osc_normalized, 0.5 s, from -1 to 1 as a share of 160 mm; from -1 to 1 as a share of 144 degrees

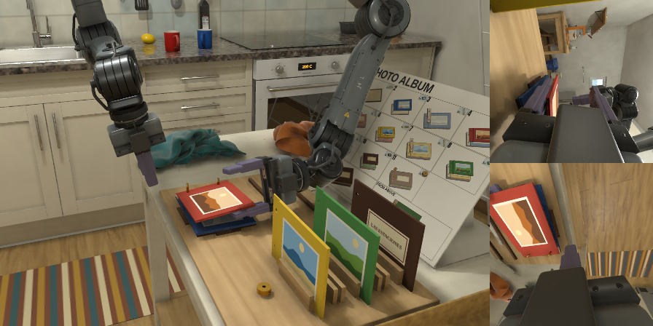R 308 -39 907, -6 20 -98, 33 -92 -21, 0. L 367 126 903, 46 -89 -2, -23 -14 96, 74. Base. Camera 1111 114 1283, -92 4 -40, 4 100 1

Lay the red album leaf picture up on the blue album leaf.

[0.000, 0.000, 0.000, 0.000, 0.000, 0.000, 1.00, 0.061, 0.025, -0.002, 0.000, 0.000, 0.000, -0.58, 0.000, 0.000, 0.000]
